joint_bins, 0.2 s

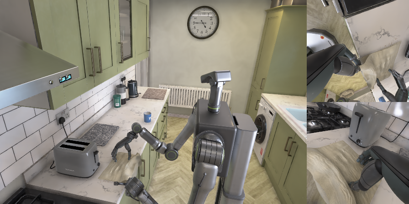R joints 27 -6 106 20 -97 0, 624 -47 933, -12 28 -95, 91 41 0, 78, tips 17 8 148, 25 104 149, 5 104 149, -14 108 144, -33 107 130. L joints 5 12 126 52 -98 133, 504 135 941, 33 -93 -14, -4 -16 99, 0, tips 16 -58 146, 26 -63 150, 3 -56 148, -15 -57 145, -33 -60 130. Torso joints 795. Camera 172 999 1828, 20 -91 -37, -97 -22 2

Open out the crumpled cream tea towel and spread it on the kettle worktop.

127 128 129 128 127 128 188 128 126 128 128 129 128 128 130 128 127 130 128 128 129 128 128 128 128 128 128 128 0 128 128 128 128 128 128 128 128 128 128 128 128 128 128 128 128
